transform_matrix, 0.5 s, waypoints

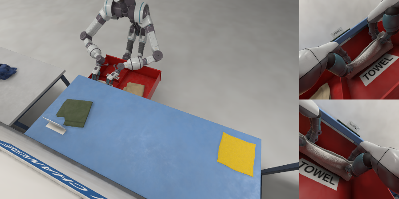R 809 -139 690, 41 -3 -91, 91 -4 41, 3, tips 24 50 151, 30 74 155, 6 73 155. L 815 48 689, 39 -13 -91, -87 29 -41, 6, tips 23 -50 152, 31 -75 155, 6 -77 154. Base. Camera 1646 872 2011, -50 -20 -84, -35 94 -2
right matrix: 0.049 0.913 0.406 0.809 0.999 -0.041 -0.028 -0.139 -0.009 0.407 -0.914 0.690; gripper: 0.003; thumb: 0.024 0.050 0.151; index: 0.030 0.074 0.155; middle: 0.006 0.073 0.155
left matrix: -0.313 -0.867 0.388 0.815 -0.950 0.286 -0.128 0.048 0.000 -0.408 -0.913 0.689; gripper: 0.006; thumb: 0.023 -0.050 0.152; index: 0.031 -0.075 0.155; middle: 0.006 -0.077 0.154
base: 0.000 0.000 0.000

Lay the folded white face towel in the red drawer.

right matrix: 0.049 0.957 0.287 0.783 0.999 -0.045 -0.020 -0.137 -0.006 0.288 -0.958 0.668; gripper: 0.000; thumb: 0.025 0.071 0.143; index: 0.029 0.056 0.148; middle: 0.006 0.065 0.150
left matrix: -0.319 -0.908 0.272 0.789 -0.948 0.305 -0.095 0.049 0.003 -0.288 -0.958 0.666; gripper: 0.000; thumb: 0.024 -0.071 0.143; index: 0.029 -0.056 0.148; middle: 0.006 -0.070 0.151
